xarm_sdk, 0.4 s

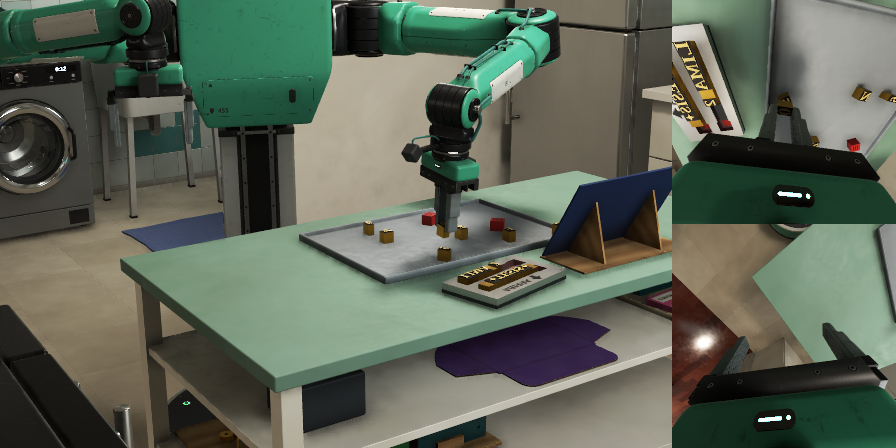R 574 -199 1100, 0 0 -100, 0 100 0, 110. L 632 298 937, -8 -3 -100, -93 -36 8, 20. Base. Camera 2295 -88 1450, -95 11 -29, 12 99 -2
right.set_servo_cartesian([574.2, -198.8, 1099.6, -179.9, -0.1, 180.0])
right.set_gripper_position(850)
left.set_servo_cartesian([631.6, 297.8, 937.1, 175.3, 0.0, -68.6])
left.set_gripper_position(154)
base.move(0.0, 0.0, 0.0)

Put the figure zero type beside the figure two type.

right.set_servo_cartesian([573.9, -199.0, 1099.6, -179.9, -0.1, 180.0])
left.set_servo_cartesian([705.1, 362.7, 930.6, 172.5, -0.2, -55.7])
left.set_gripper_position(0)
base.move(0.0, 0.1, 0.0)
